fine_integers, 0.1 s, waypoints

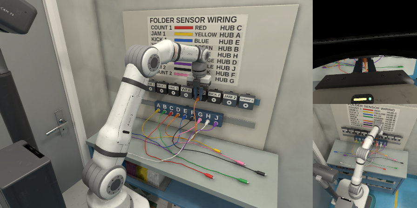R 656 -59 261, 8 1 -100, 10 -100 0, 13. Base. Camera -228 -434 671, 73 53 -43, 58 -82 -3
65566,-5851,26123,-31281,-1533,-1297,1346,0,0,0

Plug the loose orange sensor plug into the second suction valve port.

65505,-5843,26145,-31275,-1536,-1316,2446,-25,-1,-1
